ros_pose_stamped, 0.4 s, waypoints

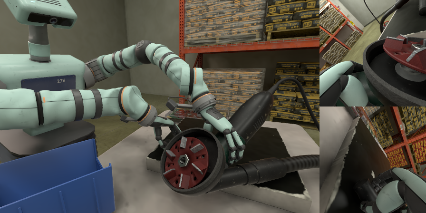R 620 113 803, 31 0 -95, 37 92 12, 29, tips 13 22 104, 17 63 106, 4 63 106. L 773 90 838, 8 -4 -100, -95 30 -8, 55, tips 1 -6 103, 20 -73 105, 4 -75 105. Camera 857 -287 1066, -54 79 -27, 83 56 -3
right_pose: {position: {x: 0.6198, y: 0.1130, z: 0.8033}, orientation: {x: 0.198, y: 0.967, z: 0.030, w: 0.156}}
right_gripper: {position: 0.0286}
right_thumb: {thumb_x: 0.0132, thumb_y: 0.0215, thumb_z: 0.1043}
right_index: {index_x: 0.0174, index_y: 0.0629, index_z: 0.1059}
right_middle: {middle_x: 0.0042, middle_y: 0.0626, middle_z: 0.1061}
left_pose: {position: {x: 0.7728, y: 0.0896, z: 0.8382}, orientation: {x: -0.590, y: 0.807, z: -0.038, w: 0.019}}
left_gripper: {position: 0.0555}
left_thumb: {thumb_x: 0.0006, thumb_y: -0.0060, thumb_z: 0.1029}
left_index: {index_x: 0.0201, index_y: -0.0730, index_z: 0.1055}
left_middle: {middle_x: 0.0044, middle_y: -0.0752, middle_z: 0.1053}

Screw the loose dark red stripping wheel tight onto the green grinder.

right_pose: {position: {x: 0.6062, y: 0.0918, z: 0.8492}, orientation: {x: 0.199, y: 0.967, z: 0.029, w: 0.156}}
right_gripper: {position: 0.0410}
right_thumb: {thumb_x: 0.0132, thumb_y: 0.0122, thumb_z: 0.1041}
right_index: {index_x: 0.0175, index_y: 0.0693, index_z: 0.1053}
right_middle: {middle_x: 0.0043, middle_y: 0.0698, middle_z: 0.1053}
left_pose: {position: {x: 0.7734, y: 0.0926, z: 0.8338}, orientation: {x: -0.595, y: 0.802, z: -0.045, w: 0.015}}
left_gripper: {position: 0.0407}
left_thumb: {thumb_x: 0.0141, thumb_y: -0.0522, thumb_z: 0.0899}
left_index: {index_x: 0.0175, index_y: -0.0449, index_z: 0.0998}
left_middle: {middle_x: 0.0040, middle_y: -0.0582, middle_z: 0.1027}
